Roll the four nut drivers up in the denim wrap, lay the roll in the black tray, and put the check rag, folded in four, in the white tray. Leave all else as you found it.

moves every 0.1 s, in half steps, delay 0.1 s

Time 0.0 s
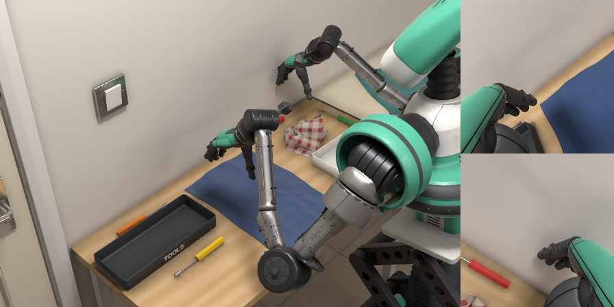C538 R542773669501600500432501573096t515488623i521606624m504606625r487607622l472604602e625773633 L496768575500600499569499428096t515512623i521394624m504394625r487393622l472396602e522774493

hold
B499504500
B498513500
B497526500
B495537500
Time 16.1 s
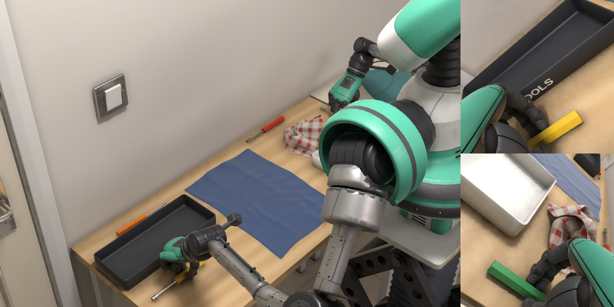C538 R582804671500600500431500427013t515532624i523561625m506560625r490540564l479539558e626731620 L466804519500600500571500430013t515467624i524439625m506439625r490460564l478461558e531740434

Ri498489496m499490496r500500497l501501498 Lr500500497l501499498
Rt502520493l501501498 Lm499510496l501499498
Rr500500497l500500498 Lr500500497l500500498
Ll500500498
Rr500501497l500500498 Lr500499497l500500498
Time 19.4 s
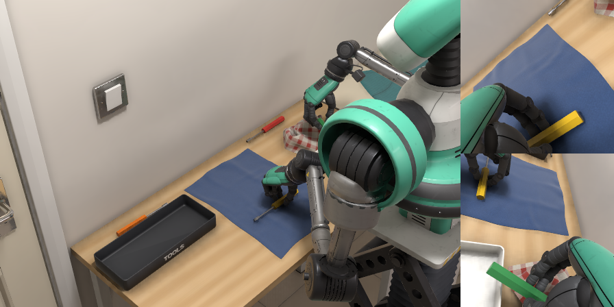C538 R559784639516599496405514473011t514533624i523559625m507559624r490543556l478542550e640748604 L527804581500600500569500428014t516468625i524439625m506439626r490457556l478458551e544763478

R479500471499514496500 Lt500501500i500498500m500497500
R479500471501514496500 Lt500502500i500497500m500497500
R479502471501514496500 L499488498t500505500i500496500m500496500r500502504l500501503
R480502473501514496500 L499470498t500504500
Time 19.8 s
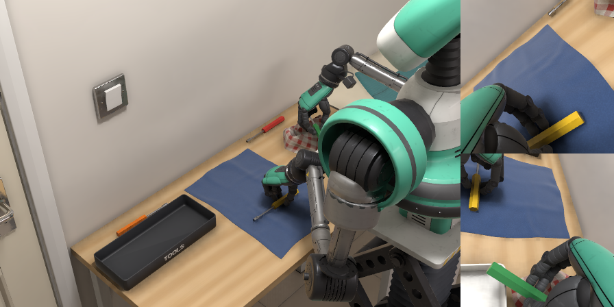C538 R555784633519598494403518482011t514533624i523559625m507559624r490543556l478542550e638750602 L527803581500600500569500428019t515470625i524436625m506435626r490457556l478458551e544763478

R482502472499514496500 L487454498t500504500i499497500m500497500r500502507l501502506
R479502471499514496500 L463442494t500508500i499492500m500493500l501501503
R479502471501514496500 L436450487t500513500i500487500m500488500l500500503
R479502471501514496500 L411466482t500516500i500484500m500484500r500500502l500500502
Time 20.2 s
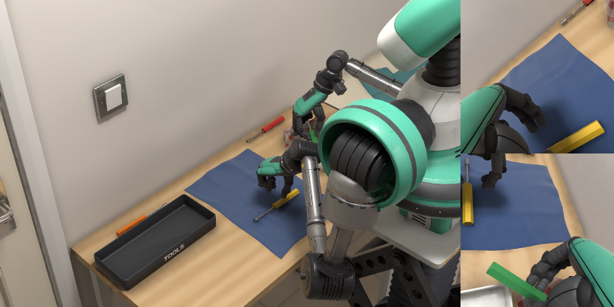C538 R551785627521597492402520492011t514533624i523559625m507559624r490543556l478542550e636752599 L522793580500600500569500428033t515477625i524429625m507429626r490459563l479460556e542763478

R479502471501514496500 L398480479500498500500t500518500i500483500m500483500r500500502
R479500471501514496500 L394484479502494499500t500518500i500483500m500482500r500500502e452486487
R479500471499514496500 L398488479504484499500t500515500i500483500m500482499l500500501
R480502473499514496500 L407492479506474498500t500516498i500487499m500483499r500501501
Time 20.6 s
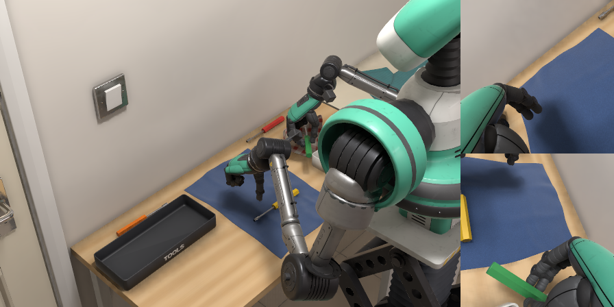C538 R546785621523597490403524503011t514533624i523559625m507559624r490543556l478542550e633753597 L501789576501600501572500430077t515499625i524407626m507407626r490459565l478460558e533760476

R480502473501512496500 L420496482508466500500l501500501
R479500471501512496500 L431498485508464500500i500495499
R474502462500518494500 L438500487508462500500l501501501
R461504445500528492500 L440500486508462500500
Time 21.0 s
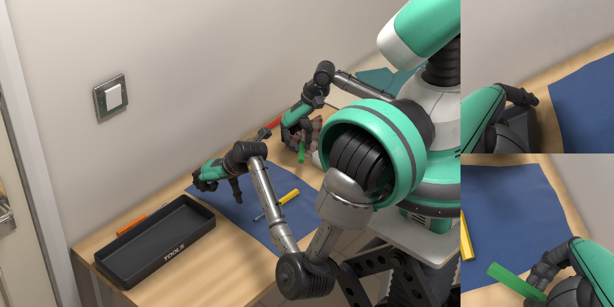C538 R542786615525596487404527512011t514533624i523559625m507559624r490543556l478542550e630754595 L484788572501600507586502449096t515511623i524395624m507393625r490460566l479460559e531760477

R449506431499534490500 L442500486508462498500
R445504426501536487500e451498487 L442500486508462498500
R447504426501536487500e453486509 L440502486510462499500
R450506429501536487500e451478518 L440502488508464500500
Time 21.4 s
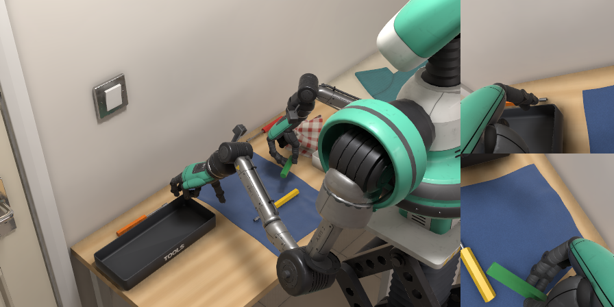C538 R532787601529594481413534535011t514533624i523559625m507559624r490543556l478542550e621756590 L472789569500599513597503475096t515512623i524394624m507393625r490460566l479461560e532760481

R450508427499536490500e444474516 L442500488508464500500
R448506428499536490500e439470511 L442498488508462500500
R451512431499534490500t503520493i500491497m499489495e437470504 L442500486508462498500e479492523
R456524440499532490500e441480484 L442500488508464498500e465486514
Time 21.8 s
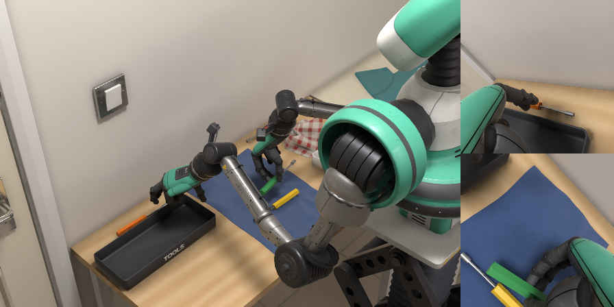C538 R521788585531591473428541555011t514533624i523559625m507559624r490543556l478542550e609750593 L460789567497598519600503502096t515512623i524394624m507393625r490460566l479461560e531760487

R468538455500524494500e461494472 L440500486508464500500e468486518
R485552475 L440500488510462499500e479488529
R496554493 L442500488510462497500e481488535
R501542502 L445500489508464498500e470482525
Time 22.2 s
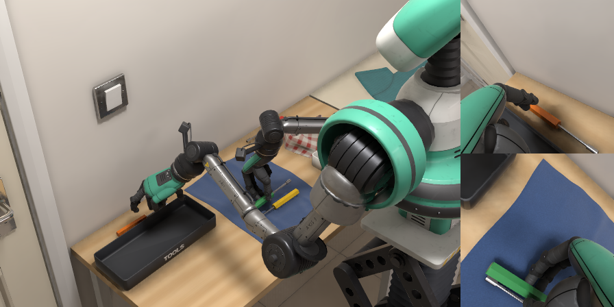C538 R515798577531590469438544565011t515532624i525559625m507559624r490543556l478542550e600748589 L446789564493597524596500529096t515512623i524394624m507393625r490460566l479461560e525757491

R501524502500502500500t501510497i499496499m499495498 L442500488508464498500e462476521
R500510500t500501500i499500500m500499500 L440500486508462500500e467476528
R499502498500500500500t500499500i500501500m500501500 L446500486508466500500
Rt500499500i500502500m500502500 L458500491506472498500
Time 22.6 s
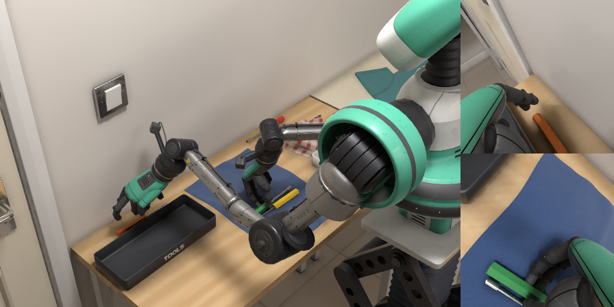C538 R515802577531590469438544565013t515531625i524560625m506559625r490543556l478542550e601749588 L434789562487595527585496553096t515512623i524394624m507393625r490460566l479461560e519753497

Rt500498500i501502500m500502500 L474498495504482499500
Rt500498500i500503500m500503500 L489498497
Rt500496500i500504500m500505500r500499504l500499503
Ri499504500
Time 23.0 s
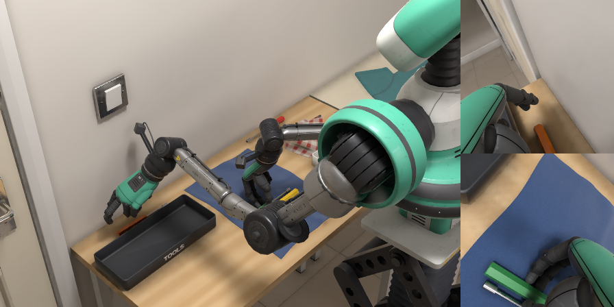C538 R515802578531590469438544565018t514529625i525563625m507563625r490543556l478542551e601749588 L429789561485595528578494562096t515512623i524394624m507393625r490460566l479461560e516750502

Rr500498507l501498506
Ri500503501l501499503
Ri500503501m500501501r500501503
R501492502r500500502l500500502
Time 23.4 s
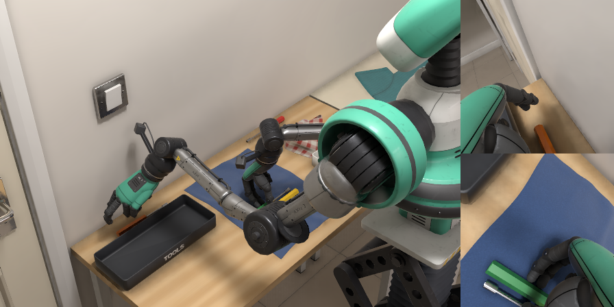C538 R515802577531590469438544565024t514527625i524565625m506566625r490541563l478540556e601749588 L429789561485595528578495562096t515512623i524394624m507393625r490460566l479461560e516750501

R499472504i500504501r500500502
R496452516499500502500t501497500i500505500m500504500r500499503 L500500500500498500500
R498438538t501491500i500509500m500510500l500500502
R506438563t500486500i500513500m500514500
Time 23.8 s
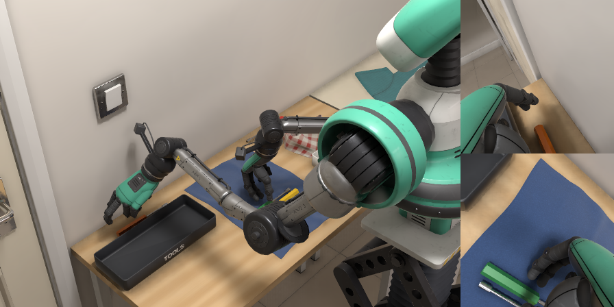C538 R515795580530590468437543565029t515525625i524570626m506569626r490541566l478540558e601748589 L429789561485595528578495562096t515512623i524394624m507393625r490460566l479461560e516750502

R512448586t500483500i500516500m500517500l501500501e508472550
R516462599502496499500t500482500i500517500m500517500e516464564
R515470604505490503500t500482500i500517500m500518500e522466562
R515478596506482507500t500482499i500516499m500517499
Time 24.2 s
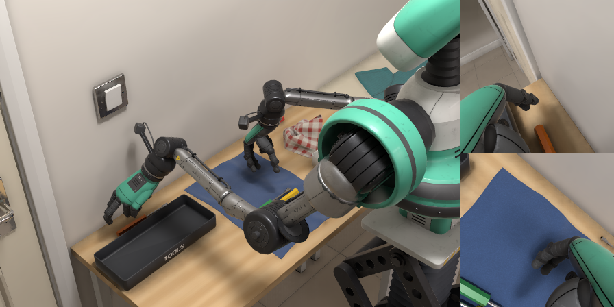C538 R517785598530590470436543564070t515505625i524590626m507590626r490540566l479540559e603743599 L429789561484595528578495562096t515512623i524394624m507393625r490460566l479461560e516750502

R511484576510472512500t500486498m500514499e531492528
R511492559512466513500i500507498e535498519
R512498549514466513500
R511500545515466515500
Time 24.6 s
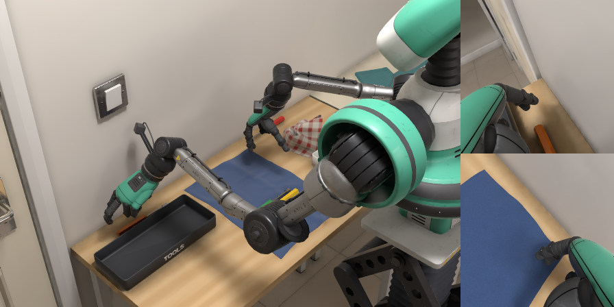C538 R520783614528594482421533552096t515488623i524604625m507606625r490540566l479540559e609740606 L429789561485595528578495562096t515512623i524394624m507393625r490460566l479461560e516750502

R508500543515466515500i500501500
R508500543513466515500
R511500545512466513500
R511500545512466513500
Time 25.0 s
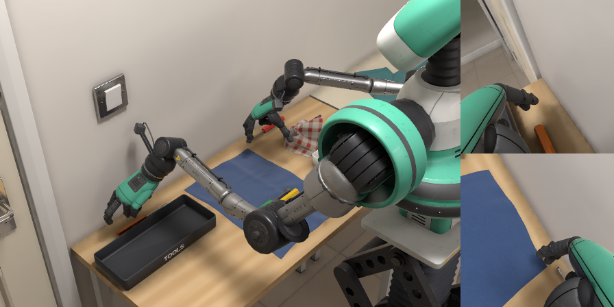C538 R521783624520598498408520533096t515488623i524606624m507606625r490540566l479540559e617739611 L429789561485595528578495562096t515512623i524394624m507393625r490460566l479461560e516750502

R511500545513466515500
R511500545513466515500
R511500545515466515500
R511502545515466515500
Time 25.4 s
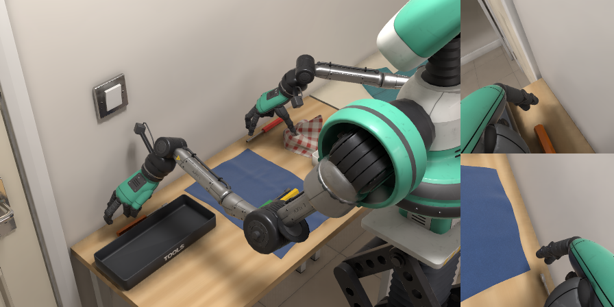C538 R523783634509599512401508510096t515488623i524606624m507606625r490540566l479540559e624738614 L429789561485595528578495562096t515512623i524394624m507393625r490460566l479461560e516750502

R511502545512466513500
R511500547512466513500
R510500549513466515500
R511502547513466515500
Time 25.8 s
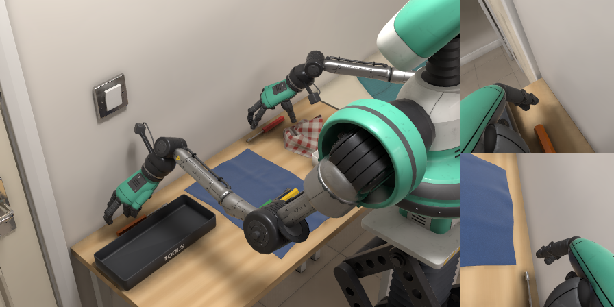C538 R525783644496597522401499485096t515488623i524606624m507606625r490540566l479540559e630736616 L429789561485595528578495562096t515512623i524394624m507393625r490460566l479461560e516750502

R511502547515466515500
R511500547515466515500
R512500549514464513500
R512502549514464513500
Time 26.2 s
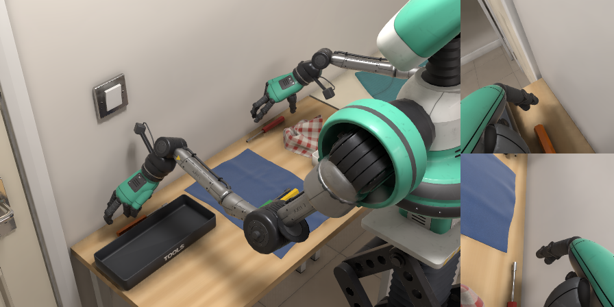C538 R526783654479594528408492461096t515488623i524606624m507606625r490540566l479540559e633734618 L429789561484595528578495562096t515512623i524394624m507393625r490460566l479461560e516750502

R509502547514466513500
R509500545512468513500
R507500540512472511500
R506502529509480508500
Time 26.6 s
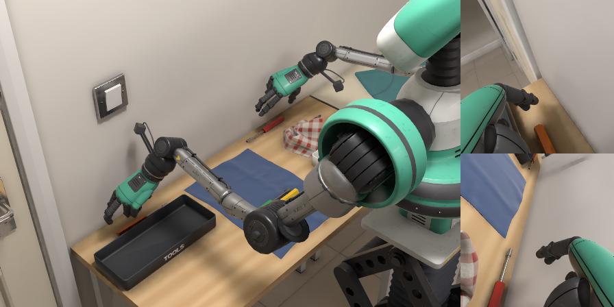C538 R528783664464588529422488439096t515488623i524606624m507606625r490540566l479540559e630733618 L429789561484595528578495562096t515512623i524394624m507393625r490460566l479461560e516750502

R502500514506490505500
hold
hold
R502500499
hold
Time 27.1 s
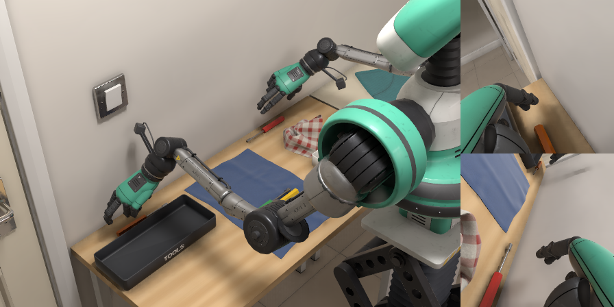C538 R528783666459586530426488433096t515488623i524606624m507606625r490540566l479540559e627733618 L429789561484595528578495562096t515512623i524394624m507393625r490460566l479461560e516750502

hold
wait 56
R495514506 L503510503
R489528512 L504522507501498502500
R484542517499500498500 L504532507e496500499
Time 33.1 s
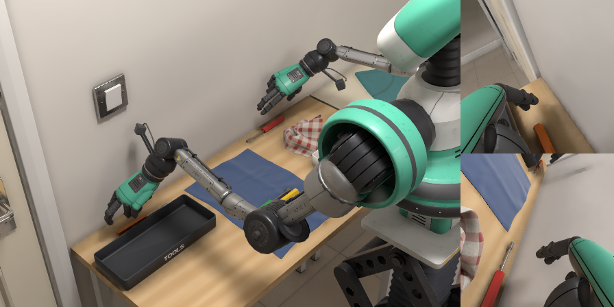C538 R528786667459586530426488434096t515488623i524606624m507606625r490540566l479540559e626733618 L430791561484595528578495562096t515512623i524394624m507393625r490460566l479461560e516750502

R485548519 L502534506e488496493
R489548513 L500534500500498500500e490496495
R493542506 L500532500
R499540502502502499500 L500528500
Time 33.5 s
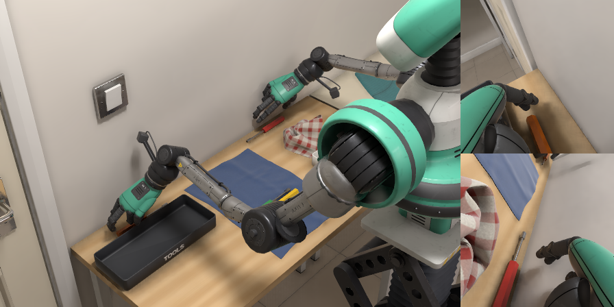C538 R525795670460587529426488433096t515488623i524606624m507606625r490540566l479540559e615731616 L430798562483595527577495564096t515512623i524394624m507393625r490460566l479461560e515749501

R499538502502502499500l500499501 L501522502
R499532504 L501520502
R499522502 L500520500
R500514500 L502520499
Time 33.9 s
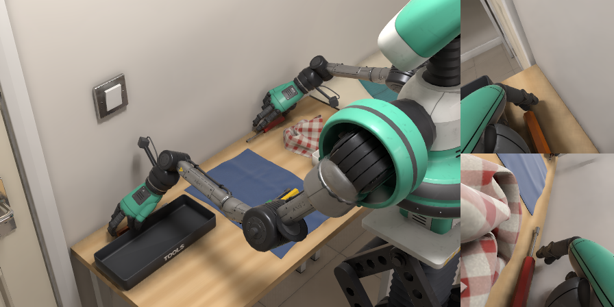C538 R525802670460586530426488434096t515488623i524606624m507606625r490540566l479539560e607729614 L430801562483595527577496564096t515512623i524394624m507393625r490460566l479461560e515749502

Lr500499501
hold
hold
Rt501501500
Lr500499501
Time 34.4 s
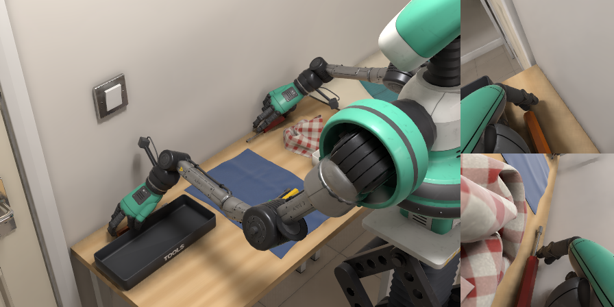C538 R525803670460587530426489434096t514487623i524606624m507606625r490540566l479539560e605728614 L430801562482595526577497564096t515512623i524394624m507393625r490460566l479461560e515749503

Rt502501500l500501500 Lr500498501
hold
Rt502502501
hold
Lr500499502
hold
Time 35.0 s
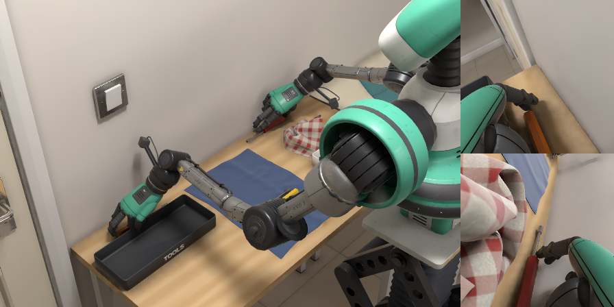C538 R525803670460586531426489434096t514487623i524606624m507606625r490540566l479539560e605729614 L430801562482595526577497564096t515512623i524394624m507393625r490459566l479461560e515749503

Rt501510502i500493501m500495500 Lt500491501i500504501m500505500r500500501
Ri500487501m500490500 Lt500490501i500509501m500510500
Rt501510502i500487501m500487501 Lt500491501i500512501m500513500
Rt502508501i500495500m500494500 Lt500493500i500510500m500511500
Rt502502501i500501500m500495500 Lt500495500i500504499m500506500
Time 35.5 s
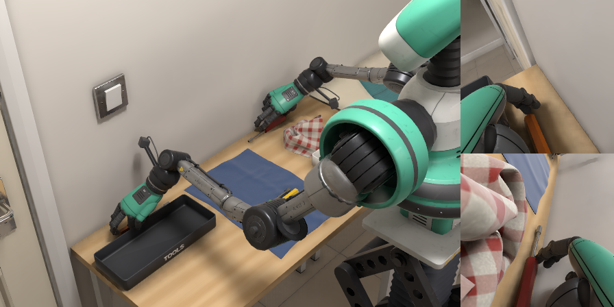C538 R525803670460586531426489434088t513493624i524595625m507597625r490540566l479539560e605729614 L430801562482595526577497564084t515502624i524404626m507403625r490460566l479461560e515749503

Rt502507502i500497501m500499500r500500499 Li500499500m500501500
Rt502516503i499491501m500495500r500500497l500500498 Lt500488501i500503501m500505500r500500498l500499498
Rt503524503i499487501m500491500 Lt500484501i499507501m500508500r500500497l501500497
Rt503525502i499487500r500500497l501500497 Lt500486500i499506500m500507500l501500497
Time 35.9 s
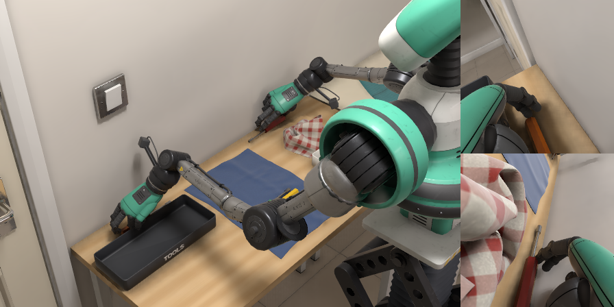C538 R525803670460586531426489434085t512494624i524595626m507592625r490540565l479540559e605729614 L430801562482595526577497564076t516498624i524407626m507407625r490460566l479461559e515749503

Rt504523500i499489500m500493499r500500497 Lt500487500r500500497l501500497
Rt504515498i500495499m500494499r500500497l501501498 Lt499489500i500499500r500500497
Rt503487498i501508499m500507500r500500502l500500502 Lt499493500i500498500m499506500l500500498
Rt503480498i501510500r500500504l499500503 Lt499495500i500497500m499505500r500500497l500500498
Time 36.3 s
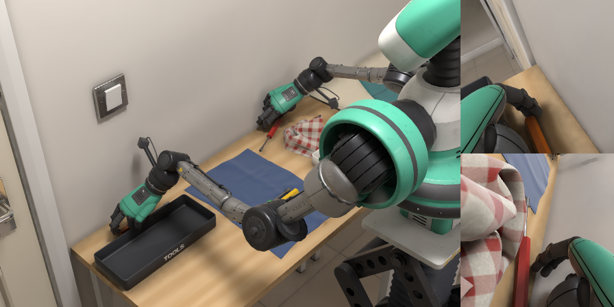C538 R525803670460586531426489434048t513519625i523581626m506582624r490540562l479540556e605729614 L429801562483595527577496563072t516497625i523413626m507406625r490460562l479461556e515749502

Rt503477498l499500504 Lt499496500i500497500l500499498
Rt504484498l500500503 Lr500499498l500499499
R498502501500500500500t505489499l500499503 L499502502500500500500m500504500r500498500
Rt505494500
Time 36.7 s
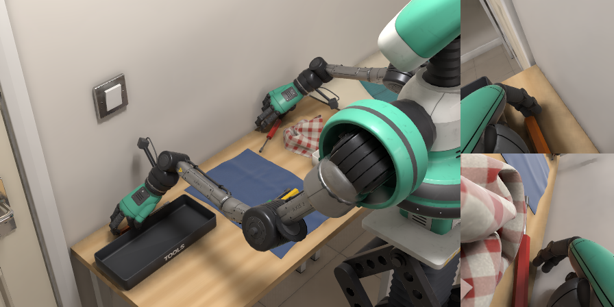C538 R525803670460586531426489434076t513500623i524591626m507591625r490540566l479540559e605729614 L429802562483595527577496563074t516497624i523410626m506406625r490460559l479460554e515749502

Rt505497500 Ll500500501
Rt504500500 L500502500
Rt504501500
R502496499t504502500 L500494500t500492501i500502500m500506500l501500500
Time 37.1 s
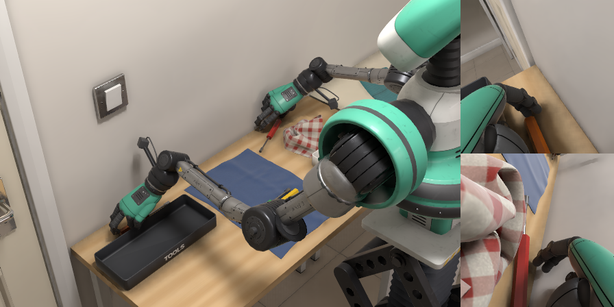C538 R525803670459586531426489434079t515496623i524591626m507591625r490540566l479538561e606729614 L429801562483595527577496563074t515497624i523410626m506406625r490458560l478460554e515749502

R505482496t504503501 L501474498r500500498l501499498
R508468491496504499500t500508501i500496500m500495500l500500499 L503458497498508501500t500486500i500504500m500509500
R510458485491510498500t497513501i500490500m500489500 L509456493494522502500t500479499i500507500m500513499r500499498
R510458478489518499500t497514501i500489500m500488501 L512462490492532502500t500478499i500507500m500514499r500499498l500500499
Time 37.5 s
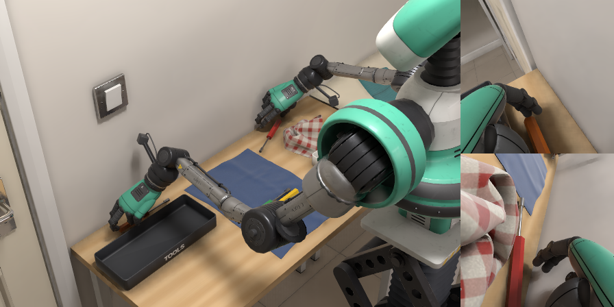C538 R525800670460586531425489434075t518500624i524590626m507590625r490540566l479539561e613733615 L429797562483595527579497562072t515496625i523412626m506406625r490458559l479459553e515750501

R507462479487524498500t499513500i500489500m500488500 L514470490492538500500t500478499i500505500m500516499l500499499
R505468480485528498500t500511500i500489500m500493500 L512476492492538500500t500478498i500504500m500518499
R503472482485528498500t500509500i500495500m500494500 L511482495490538501500m500519499r500499499
R504480484485528498500t500502500i500496500m500496500 L510486497490538503500l500500499
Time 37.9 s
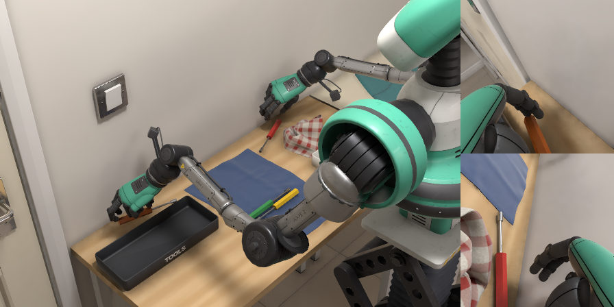C538 R527792666467590529415486449044t515516624i524576626m506575625r490540566l479539560e625736616 L432790560489596524591500540067t516494625i523419626m506404625r490457557l478458552e515751492

R502484487485528498500t500503500 L508488498492538502500
R501488487485530498500t500503499i500496499m500498499l500501499 L506492500492538500500
R501492489485530498500t500501500i500499500m500499500 L503498503492538500500
R501498489484528496500t500501500m500501500 L502500506492538502500t500477498m500518499
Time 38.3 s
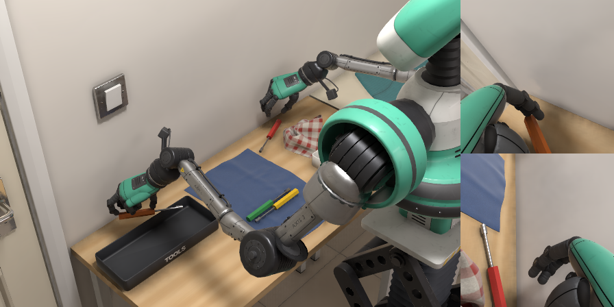C538 R528788663474593526406483469035t515521624i524571625m506571625r490540566l479539560e632736616 L434788560494598520599503514066t516494625i523421626m506404625r490457556l478458551e513751485

R500500492484528496500m500501500 L502500506492538502500e480486474
R498500492485528498500 L502500508490538503500
R500502492485528498500e507498502 L500502506490538501500
R500502492486528496500 L500502506492538500500t501485496i500512498m500514498
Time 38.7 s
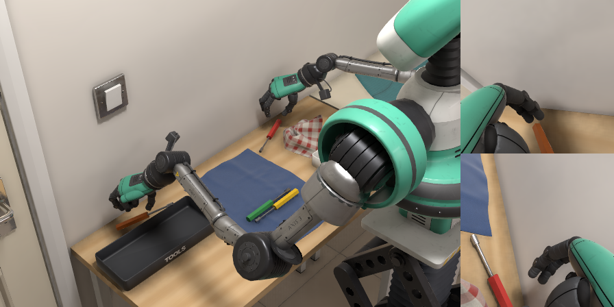C538 R528788661481596520402482491034t515522624i524571626m506572625r490540566l478539559e633736616 L435788561497599515599505486041t516476624i523421626m506419625r490457556l478458551e510749480

R498500492486528496500 L502502506492538502500t499506501i501503499m500500501r500503507l501502506
R498500494491520498500 L501502504496526501500t499504502i501506500m500503501r500503510l501503509
Lt499505503i500507501m500505502
Li500511500m500511500
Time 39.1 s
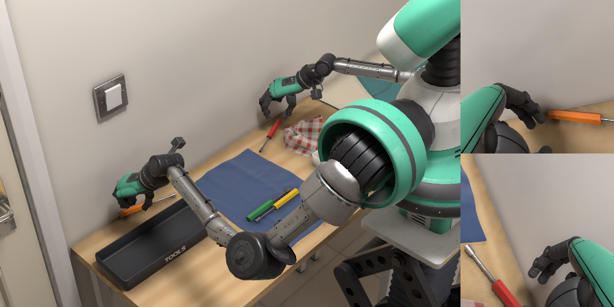C538 R528788659486598514402485511034t515522624i524571626m506572625r490540566l478539559e634736616 L435789562499600509592504461032t515473623i524427625m506425625r490459562l479460556e507746478

L500500500500500500500t500497500i500506500m500507500
Lt500496500i500503500m500506500
Lt500492498i499503499m500502499r500500499l500500499
Lt500495499i499501500m500502498
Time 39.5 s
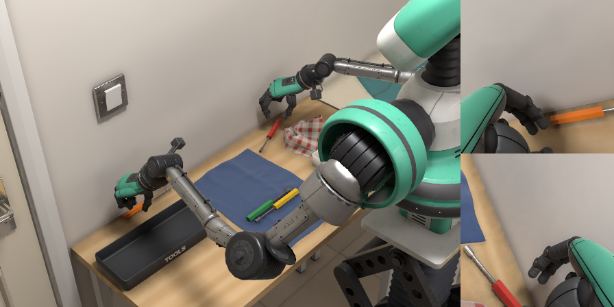C538 R528788659486598514402484511034t515522624i524571626m506572625r490540566l478539559e634737616 L435789562500600509592504461020t515471624i524436626m506435625r490460566l479461560e507746478

Lt500507501i499489502m499506495
Lt499524503i497474503m499518477
Lt500538501i497465500m500519462r500500501l500500501
Lt500533499i494472497m501511463
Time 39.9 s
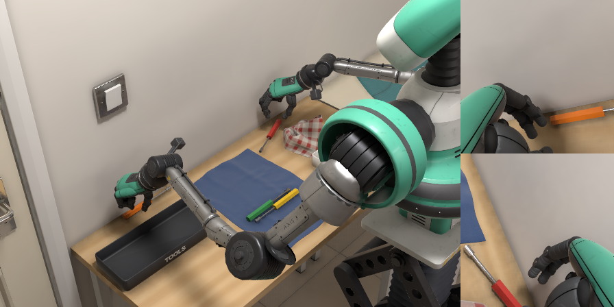C538 R528788659486598514402484511034t515522624i524571626m506572625r490540566l478539559e634737616 L435789562500600510592504461025t515476625i522425628m505445617r490460565l479461559e507746478

Li494482496m501501476
Lt500511497i496492497m500500488
hold
Lm500501497
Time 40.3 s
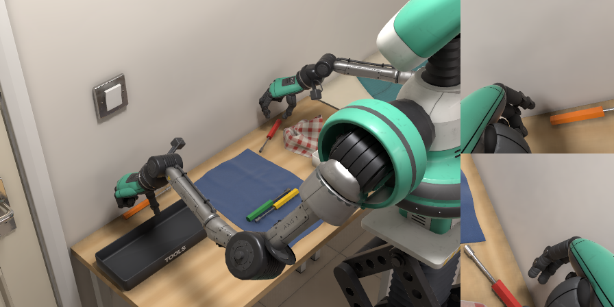C538 R528788659486598514402484511034t515522624i524571626m506572625r490540566l478539559e634737616 L435789562500600510592504461067t515508624i516396624m506456577r490460566l478461560e507746478

R499498498500502500500 L502498501m500500499
R499500496496510499500 L514502513496500501500
R500500494491518498500 L529508527492502500500
R500502492487526498500 L538518539489504499500
